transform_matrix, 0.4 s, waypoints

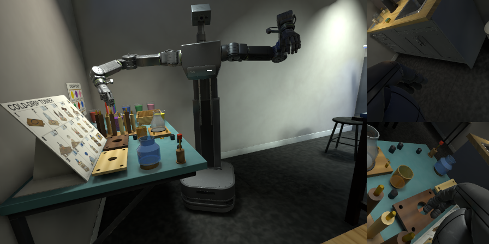R 481 -493 937, 0 0 -100, 59 81 0, 58, tips 13 4 104, 20 74 106, 5 74 105, -9 34 56, -18 33 50. L 353 444 1129, 0 0 -100, -100 0 0, 81, tips 13 10 103, 18 -89 104, 3 -90 105, -11 -90 102, -24 -88 86. Base. Camera 1310 140 1032, -94 -23 -24, -22 97 -7
right matrix: -0.808 0.589 -0.003 0.481 0.589 0.808 0.003 -0.493 0.004 0.001 -1.000 0.937; gripper: 0.058; thumb: 0.013 0.004 0.104; index: 0.020 0.074 0.106; middle: 0.005 0.074 0.105; ring: -0.009 0.034 0.056; little: -0.018 0.033 0.050
left matrix: -0.001 -1.000 -0.002 0.353 -1.000 0.001 -0.001 0.444 0.001 0.002 -1.000 1.129; gripper: 0.081; thumb: 0.013 0.010 0.103; index: 0.018 -0.089 0.104; middle: 0.003 -0.090 0.105; ring: -0.011 -0.090 0.102; little: -0.024 -0.088 0.086
base: 0.000 0.000 0.000

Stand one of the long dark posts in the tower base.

right matrix: -0.808 0.589 -0.004 0.483 0.589 0.808 0.001 -0.492 0.004 -0.001 -1.000 0.904; gripper: 0.046; thumb: 0.013 0.010 0.104; index: 0.020 0.067 0.106; middle: 0.005 0.068 0.105; ring: -0.008 0.034 0.055; little: -0.017 0.033 0.050
left matrix: -0.001 -1.000 -0.002 0.354 -1.000 0.001 -0.001 0.444 0.001 0.002 -1.000 1.129
